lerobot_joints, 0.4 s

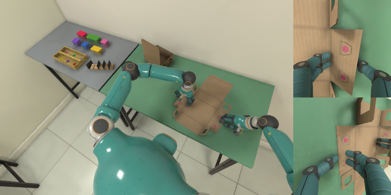R joints 73 67 -70 92 -62 58 120, 492 -166 925, 1 59 -81, 1 81 59, 15, tips 0 -17 145, 12 16 147, -12 16 147. L joints 93 43 -82 88 -89 83 153, 493 102 920, 0 6 -100, 1 100 6, 54, tips 0 36 146, 12 -35 146, -12 -35 146. Torso joints 482. Base. Camera 9 -126 1811, 35 41 -84, 62 -77 -13
{"right_j1.pos": 73.4, "right_j2.pos": 66.9, "right_j3.pos": -70.4, "right_j4.pos": 92.3, "right_j5.pos": -62.1, "right_j6.pos": 57.8, "right_j7.pos": 120.2, "right_grip.pos": 12, "right_thumb_x.pos": 0.0, "right_thumb_y.pos": -16.6, "right_thumb_z.pos": 145.3, "right_index_x.pos": 11.5, "right_index_y.pos": 15.7, "right_index_z.pos": 146.6, "right_middle_x.pos": -11.5, "right_middle_y.pos": 15.7, "right_middle_z.pos": 146.6, "left_j1.pos": 93.3, "left_j2.pos": 42.9, "left_j3.pos": -82.5, "left_j4.pos": 87.6, "left_j5.pos": -88.5, "left_j6.pos": 82.8, "left_j7.pos": 153.3, "left_grip.pos": 43, "left_thumb_x.pos": 0.0, "left_thumb_y.pos": 35.8, "left_thumb_z.pos": 145.8, "left_index_x.pos": 11.5, "left_index_y.pos": -35.0, "left_index_z.pos": 146.3, "left_middle_x.pos": -11.5, "left_middle_y.pos": -35.0, "left_middle_z.pos": 146.3, "t1.pos": 481.7, "forward.pos": 0.0, "left.pos": 0.0, "turn_left.pos": 0.0}

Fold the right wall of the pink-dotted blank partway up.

{"right_j1.pos": 74.8, "right_j2.pos": 65.9, "right_j3.pos": -71.4, "right_j4.pos": 93.8, "right_j5.pos": -64.1, "right_j6.pos": 56.5, "right_j7.pos": 124.3, "right_grip.pos": 12, "right_thumb_x.pos": 0.0, "right_thumb_y.pos": -18.0, "right_thumb_z.pos": 145.7, "right_index_x.pos": 11.5, "right_index_y.pos": 16.1, "right_index_z.pos": 147.0, "right_middle_x.pos": -11.5, "right_middle_y.pos": 16.1, "right_middle_z.pos": 147.0, "left_j1.pos": 93.0, "left_j2.pos": 42.3, "left_j3.pos": -83.2, "left_j4.pos": 87.1, "left_j5.pos": -89.0, "left_j6.pos": 82.9, "left_j7.pos": 153.2, "left_grip.pos": 45, "left_thumb_x.pos": 0.0, "left_thumb_y.pos": 35.9, "left_thumb_z.pos": 145.8, "left_index_x.pos": 11.5, "left_index_y.pos": -39.0, "left_index_z.pos": 148.3, "left_middle_x.pos": -11.5, "left_middle_y.pos": -36.0, "left_middle_z.pos": 147.4, "t1.pos": 480.9, "forward.pos": 0.0, "left.pos": -0.1, "turn_left.pos": 0.0}
